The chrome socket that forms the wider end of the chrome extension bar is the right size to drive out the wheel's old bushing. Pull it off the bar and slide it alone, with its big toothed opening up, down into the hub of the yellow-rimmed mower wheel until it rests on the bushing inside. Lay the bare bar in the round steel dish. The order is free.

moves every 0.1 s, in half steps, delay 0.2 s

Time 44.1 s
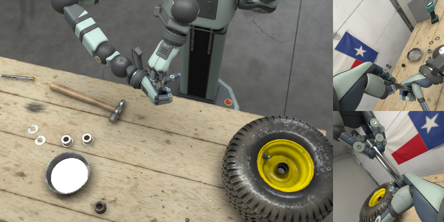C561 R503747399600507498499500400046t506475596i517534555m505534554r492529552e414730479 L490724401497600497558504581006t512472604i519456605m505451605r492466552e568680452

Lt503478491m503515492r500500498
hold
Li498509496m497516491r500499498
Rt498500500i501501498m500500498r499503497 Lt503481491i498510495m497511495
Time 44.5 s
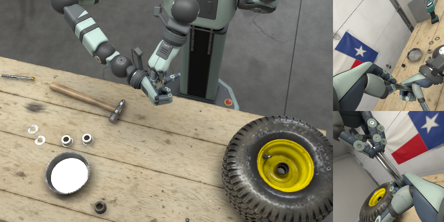C561 R503747399600507499499500400046t506475596i517534555m505534555r492529552e414730479 L490724401497600497558504581003t513471604i518461604m508451606r492466550e568680452

Ri501503496m500500497r499504496 Lt503483493
Rt499499499i501504495m500501496 Lt502491496i499505497m498503498r500500501
Rm500502494r500504494 Lt501506501i502490501m499492501r500501505
Ri501503496m501503493 Lt500516502i502482501m499483501r500501507
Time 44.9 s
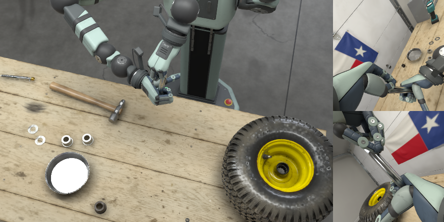C561 R503747400600507499499500400044t505478597i518536554m504533556r491530552e414730479 L490724401496600497558504581000t512464602i518460605m507458603r492465548e568680452

Ri500502496m501503492r501504493 Lt500517503i502482501m500483502r500501505
Li500487500m499486501r500500503
Lm499495501
Lt500502500m499500500
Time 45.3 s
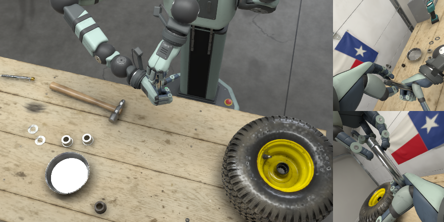C561 R503747399600507498498500400047t505475595i518536552m505533554r493530551e414730479 L490724401497600497558504582027t512480605i520441606m506439605r492466555e568680452

hold
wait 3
L503502499t500495500i500503500m500504500
L502504496t500494500i500504500m500505500
L502506496i500504500m500505500
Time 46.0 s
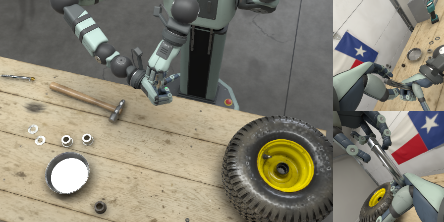C561 R503747399600506498498500400047t505475595i518536551m505533554r493530551e414730479 L490724401497600497558504581030t512482605i520439605m505439606r492466555e568680452

L502506496t500495500i500505500m500506500
Lt500496500i500505500m500506500
Lt500495500i500505500m500506500
Lt500501500i500505500m500506500
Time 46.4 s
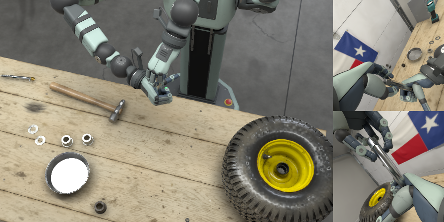C561 R503747399600506498498500400047t505475595i518536551m505533554r493530551e414730479 L489726399497600498558504581019t513476605i520444605m505445606r492466555e567681451

Li500505500m500506500
Li500505500m500506499
Li500505500
Rt496501500i499498504m499501501r498504497 Lt500497499i500503500m500501499
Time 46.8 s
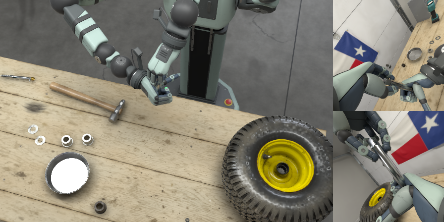C561 R503747400600506499499500400047t505475595i518536551m505533554r493529551e414730479 L489726399497600497558504581012t512476605i520451605m505453606r492466555e567681451

Ri499498506m498502502r497505497 Lt501492498i500501499m500502499
Ri498498507m498503501r497505497 Lt501487497i499502498m500503498r500500497
Ri499499503m498503499r497504495 Lm500504498
Rt499499499i500501498m499502496r499503493 Li499503499
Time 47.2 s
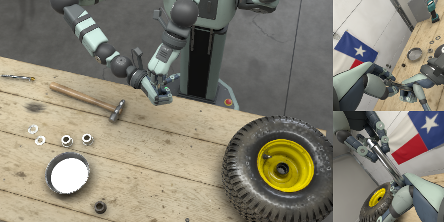C561 R503747399600506498498500400045t502477596i517535555m504534556r492530553e414730479 L489726399497600497558504582010t512477605i520453606m505454605r492466555e567681451

Ri501501496m501501494r500503492 Lt502488497i499504499r500500498
Lr500500498
Rt497500499i501500498m502498498r501503497 Lr500500498
Rm503498497r502505496 Li499505498r500500498
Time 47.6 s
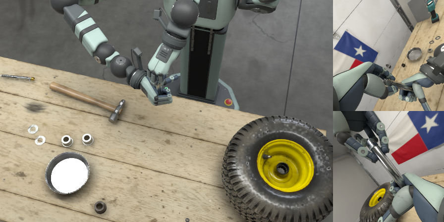C561 R503747399600506499499500400046t500476595i517535555m503535555r491530552e414730479 L489726399497600498558504581009t512475605i520452605m505455605r492466552e567681451

hold
Rt515514509i500497510m501498510r501501507 Lr500500498
Rt515518510i500505536m498519542r497514538
Rt512519508i500536549m497541549r496544548
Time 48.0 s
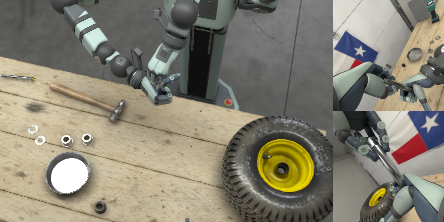C561 R503747399600506499499500400045t497477594i518535554m506533555r493530552e414730479 L489726399497600497558504581009t513474605i520452605m505454605r492466550e567681451

Rt504515503i500542538 Lm500505498r500499499
Rt501512501i500534516
Rt501509500
Rm500503500
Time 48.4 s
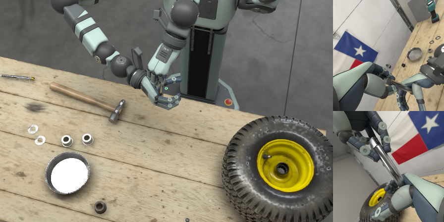C561 R503747399600507499499500400056t512498604i518566605m503568605r489568602e414730479 L489726399497600497558504582009t513474605i520452605m505454605r492466548e567681451

Lt501490497r500499499
hold
R499498502
R491498501
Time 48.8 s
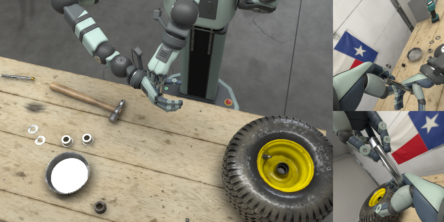C561 R503747399600507499499500400055t513506604i517573606m503573605r489574602e414730479 L489726399497600497558504581009t513474605i520452605m505454605r492465548e567681451

R481498503501500503500
R471494503500500504500
R462492503499500506500
R455490503500502511500e487492525
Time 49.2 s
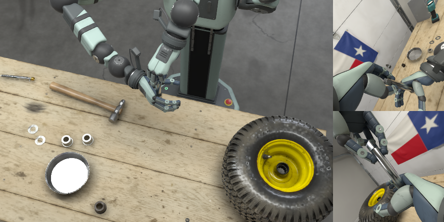C561 R500747399600508499499500400055t513506604i517573606m503573605r489574602e412729481 L489726399497600497558504582009t513474605i520452605m505454605r492464547e567681451

R453488504500502515500e488486528
R453486504501502522500e489478530
R455486504501504529500e495468528
R461482505500506535500
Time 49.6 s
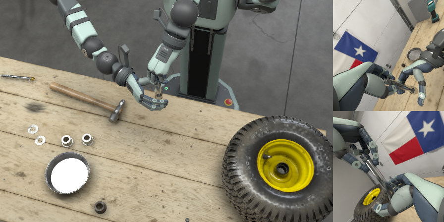C561 R491746400599515498498500400055t513506604i517573606m503573605r489574602e410727486 L489726399497600497558504581009t513474605i520452605m505454605r492464547e567681451

R470482504499506537500
R484478502499504537500
R497480501502504536500
R508480501501504533500
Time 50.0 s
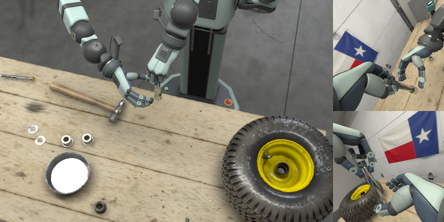C561 R481743400593537494494499400055t513506604i517573606m503573605r489574602e409719493 L489726399497600497558504581009t513474605i520452605m505454605r492464547e567681451

R513484501500504526500
R510490502500502515500
hold
hold
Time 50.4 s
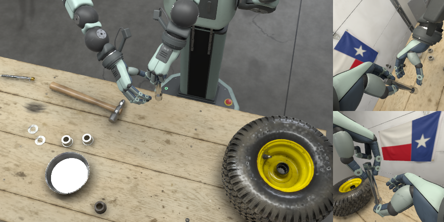C561 R481740400581558491491498400055t513506604i517573606m503573605r489574602e414709493 L489726399497600497558504582009t513474605i520452605m505454605r492464547e567681451

Lt499490497
Rt500498500i500503500m500495499r500499500
Rt499493500i498508500m500482492r500487497
Rt499488500i496513499m501470477r501470484
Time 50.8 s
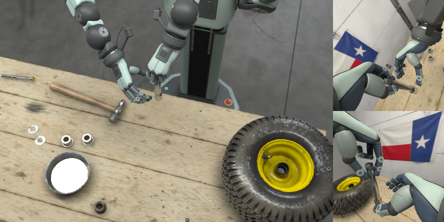C561 R481740400580559492491498400055t513506604i518573606m503573605r489574602e415708493 L489726399497600497558504581009t513474605i520452605m505454605r492464547e567681451

Rt500487499i496512498m502470466r502463465
Rt500490498i497508498m501482467r502476461
Rr501490473
Rm500499492r501498489
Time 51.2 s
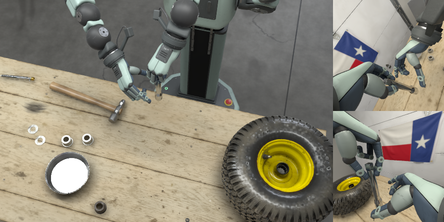C561 R481739400580559492491498400057t512494604i514585605m504543583r490543585e415708493 L489726399497600497558504581009t513474605i520452605m505454605r492464547e567681451

Rt500499500m500500497r500499495
Rr500500496
hold
hold
